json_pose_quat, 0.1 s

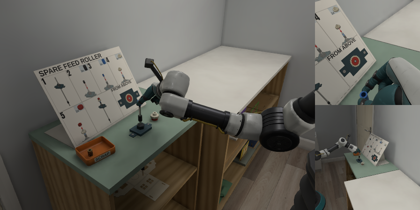R 576 -483 130, 72 -6 -69, -9 -100 0, 1, tips 16 35 124, 16 58 126, 7 45 62, -10 43 56, -22 42 51. Base. Camera 376 288 524, 15 -88 -46, -99 -17 -1
{"arm": {"position": [0.576, -0.483, 0.130], "rotation": [0.015, 0.918, -0.042, 0.394], "gripper": 0.001, "thumb": [0.016, 0.035, 0.124], "index": [0.016, 0.058, 0.126], "middle": [0.007, 0.045, 0.062], "ring": [-0.010, 0.043, 0.056], "little": [-0.022, 0.042, 0.051]}, "base": [0.000, 0.000, 0.000]}

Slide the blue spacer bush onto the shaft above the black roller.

{"arm": {"position": [0.576, -0.484, 0.125], "gripper": 0.000, "thumb": [0.018, 0.051, 0.119], "index": [0.019, 0.042, 0.120], "ring": [-0.011, 0.043, 0.055], "little": [-0.021, 0.041, 0.051]}}
